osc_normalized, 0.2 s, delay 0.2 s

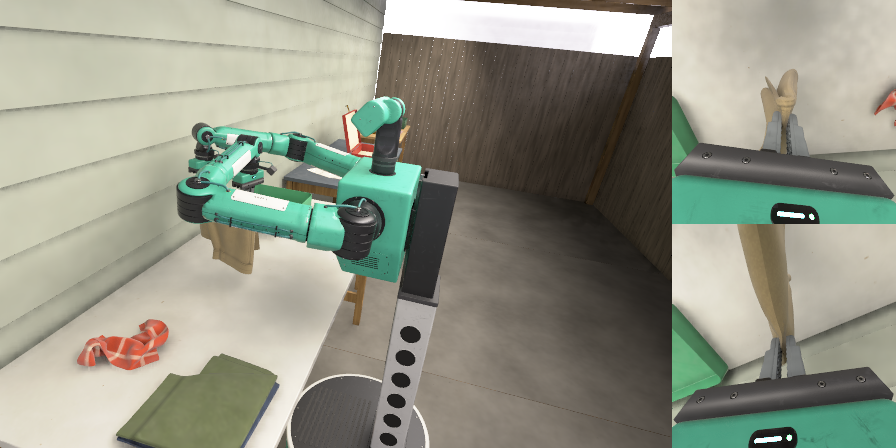R 719 -86 322, 1 0 -100, 25 97 0, 8. L 515 -33 321, 0 0 -100, 25 97 0, 8. Base. Camera -94 1145 845, 21 -89 -40, -96 -27 10

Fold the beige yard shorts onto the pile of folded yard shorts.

[-0.015, -0.028, 0.044, -0.001, -0.012, -0.150, 0.90, 0.035, 0.084, 0.053, 0.000, -0.011, -0.155, 0.85, 0.000, 0.000, 0.000]
